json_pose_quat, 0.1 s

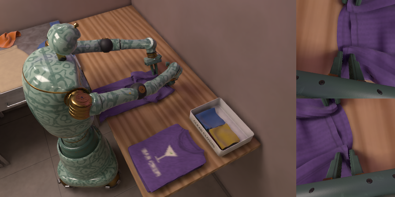R 657 -68 818, -6 39 -92, 100 1 -6, 19. L 651 65 818, -5 -39 -92, -100 7 2, 16. Base. Camera 64 -1000 1984, 28 58 -77, 88 -48 -3
{"right": {"position": [0.657, -0.068, 0.818], "rotation": [0.161, -0.694, -0.692, -0.120], "gripper": 0.019}, "left": {"position": [0.651, 0.065, 0.818], "rotation": [0.155, 0.670, -0.715, 0.128], "gripper": 0.016}, "base": [0.000, 0.000, 0.000]}

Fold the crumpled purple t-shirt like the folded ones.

{"right": {"position": [0.654, -0.067, 0.815], "rotation": [0.158, -0.693, -0.692, -0.123], "gripper": 0.014}, "left": {"position": [0.650, 0.066, 0.815], "rotation": [0.155, 0.670, -0.714, 0.128], "gripper": 0.012}}
